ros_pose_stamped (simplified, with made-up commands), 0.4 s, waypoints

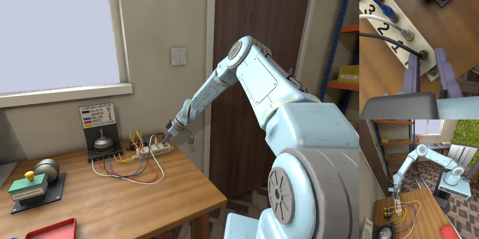R 509 -454 52, 62 19 -76, 29 -96 -1, 21. Base. Camera 166 226 431, 34 -87 -35, -93 -36 -3
pose: {position: {x: 0.5087, y: -0.4535, z: 0.0516}, orientation: {x: -0.928, y: -0.136, z: -0.342, w: 0.054}}
gripper: {position: 0.0206}
base: {forward: 0.0000, left: 0.0000, turn_left: 0.000}

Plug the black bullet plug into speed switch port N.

pose: {position: {x: 0.4846, y: -0.4564, z: 0.0798}, orientation: {x: -0.934, y: -0.136, z: -0.327, w: 0.051}}
base: {forward: -0.0001, left: 0.0000, turn_left: 0.000}
